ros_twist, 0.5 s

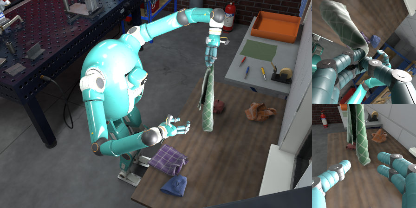R 503 -205 1064, 32 88 -34, 95 -31 9, 43, tips 0 -30 146, 12 29 147, -12 29 147. L 548 55 1257, 8 -50 -86, 55 -70 45, 0, tips 0 2 142, 12 -5 145, -12 -1 144. Base. Camera 805 -1054 2078, -33 63 -70, 90 42 -4

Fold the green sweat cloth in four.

right_twist: {linear: {x: 0.001, y: 0.020, z: -0.015}, angular: {x: 0.07, y: 0.01, z: 0.05}}
right_gripper: {position: 0.043}
right_thumb: {thumb_x: 0.000, thumb_y: 0.000, thumb_z: 0.000}
right_index: {index_x: 0.000, index_y: 0.000, index_z: 0.000}
right_middle: {middle_x: 0.000, middle_y: 0.000, middle_z: 0.000}
left_twist: {linear: {x: 0.000, y: 0.000, z: 0.000}, angular: {x: 0.00, y: 0.00, z: 0.00}}
left_gripper: {position: 0.000}
left_thumb: {thumb_x: 0.000, thumb_y: 0.000, thumb_z: 0.000}
left_index: {index_x: 0.000, index_y: 0.000, index_z: 0.000}
left_middle: {middle_x: 0.000, middle_y: 0.000, middle_z: 0.000}
cmd_vel: {linear: {x: 0.000, y: 0.000}, angular: {z: 0.000}}
